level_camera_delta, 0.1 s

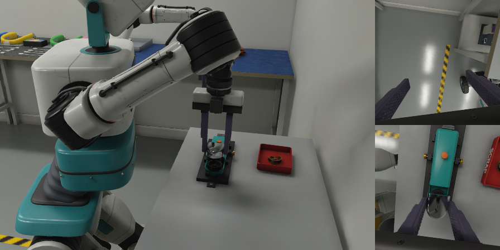R 82 461 833, -1 100 -1, 98 1 -20, 49. L 68 433 1331, 0 100 0, 7 0 -100, 128. Base. Camera 1373, 0 43 90, 100 -1 0

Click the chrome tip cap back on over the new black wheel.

R501515506501500499491 L500500500500500500500 B500500500
